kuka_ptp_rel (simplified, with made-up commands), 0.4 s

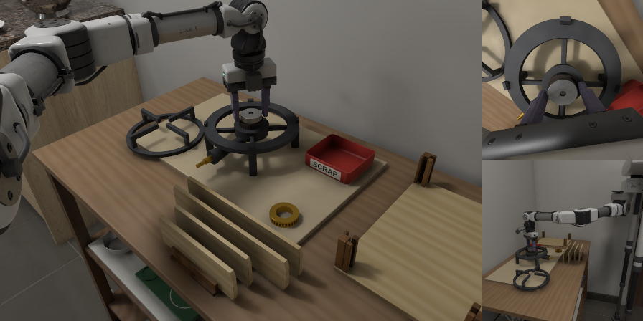R joints -56 85 91 72 -86 -88 105, 824 216 872, 0 1 -100, 86 -51 -1, 58. Torso joints 664. Base. Camera 242 -353 1329, 56 59 -59, 70 -71 -5

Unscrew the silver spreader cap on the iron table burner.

PTP_REL {A1 -0.15, A2 0.93, A3 0.85, A4 0.05, A5 -1.43, A6 0.72, A7 37.61}
GRIP(17.6)
SET_torso({t1 -2.8})
